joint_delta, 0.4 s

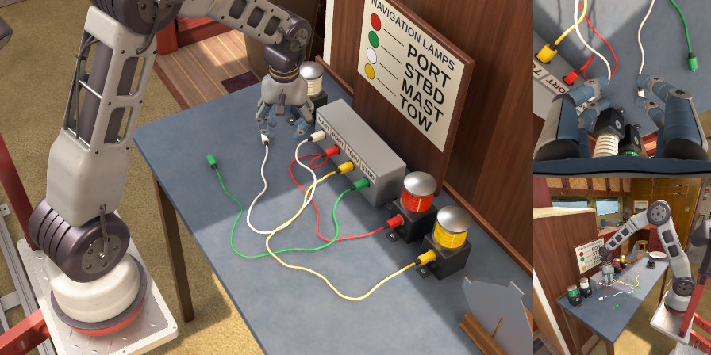R joints -16 21 112 1 45 -130, 768 143 112, 2 2 -100, -82 57 -1, 37, tips 18 -26 146, 18 27 146, -18 26 146, -18 -26 146. Torso joints 391. Base. Camera 238 -765 1100, 32 60 -74, 87 -48 -2

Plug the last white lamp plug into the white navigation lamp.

R432559500514440433499t500500500i500500500m500501500r500499500 B500500500
